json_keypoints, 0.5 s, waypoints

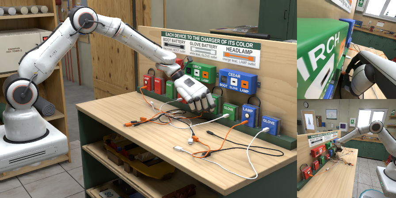R 779 -251 46, 38 -5 -92, -8 -100 3, 0, tips 25 61 155, 26 84 157, 9 64 89, -14 61 79, -31 59 72. Base. Camera -276 -1300 570, 55 78 -30, 81 -58 -2
{"arm": {"points": [733.3, -244.4, 156.2, 780.2, -240.9, 45.4, 778.7, -260.9, 45.9], "thumb": [24.9, 60.6, 155.3], "index": [25.9, 84.3, 157.1], "middle": [9.5, 63.7, 89.0], "ring": [-14.5, 61.3, 78.9], "little": [-31.5, 59.4, 71.7]}, "base": [0.0, 0.0, 0.000]}

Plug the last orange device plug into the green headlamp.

{"arm": {"points": [744.0, -244.8, 158.9, 791.8, -241.1, 48.4, 790.3, -261.3, 49.0], "thumb": [30.5, 90.9, 133.3], "index": [31.8, 54.4, 137.2], "middle": [9.5, 64.2, 88.7], "ring": [-14.9, 61.6, 79.4], "little": [-31.0, 59.3, 71.9]}, "base": [0.1, 0.0, 0.000]}
